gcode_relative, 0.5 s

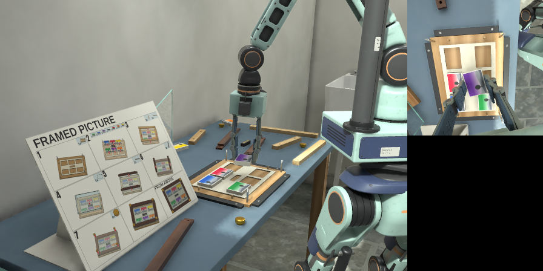R 111 384 86, 1 1 -100, -43 -90 -1, 45. Base. Camera -1103 680 516, 95 -13 -29, -13 -99 2

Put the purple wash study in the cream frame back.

G91 G1 X-24.2 Y-9.6 Z-36.8 A-0.2 B0.0 C-9.7 S34.5
